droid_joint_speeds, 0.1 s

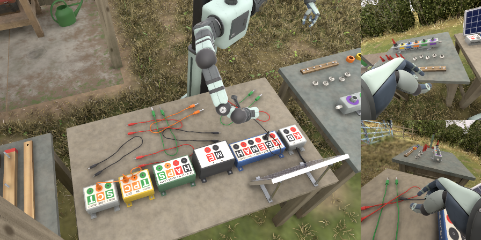R joints 119 45 5 72 -43 -67 -35, 472 -300 143, -49 37 -79, 61 80 0, 14, tips 13 21 104, 13 58 105, 5 37 62, -9 34 55. L joints 169 21 -68 127 -56 -24 -23, 348 378 250, 6 -54 -84, -99 -12 1, 14, tips 13 -20 104, 13 -58 105, 6 -37 62, -9 -34 55. Torso joints 714. Base. Camera 854 -1121 1238, -42 40 -81, 69 72 0

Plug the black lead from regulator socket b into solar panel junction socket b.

[0.00, 0.00, 0.00, 0.00, 0.00, 0.00, 0.00, 0.82, 0.000, 0.000, 0.000, 0.000, 0.000, 0.000, 0.000, 0.000, 0.000, 0.000, 0.000, 0.000, 0.00, 0.00, 0.00, 0.00, 0.00, 0.00, 0.00, 0.83, 0.000, 0.000, 0.000, 0.000, 0.000, 0.000, 0.000, 0.000, 0.000, 0.000, 0.000, 0.000, 0.000, 0.017, 0.062, 0.27]
